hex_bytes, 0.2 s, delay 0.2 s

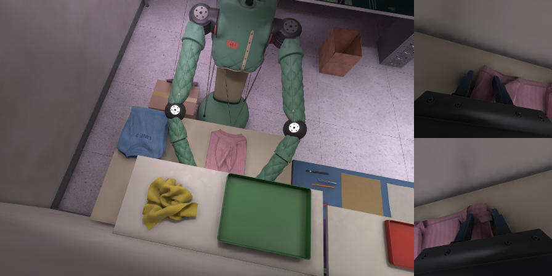R -7 1414 10, -9 72 -69, -98 6 18, 41. L 213 1416 -32, -17 72 -67, -98 -6 18, 43. Camera 1434, 3 93 38, 100 -4 0

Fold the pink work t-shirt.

800801800800800800F6C8058037FD800800800EF5
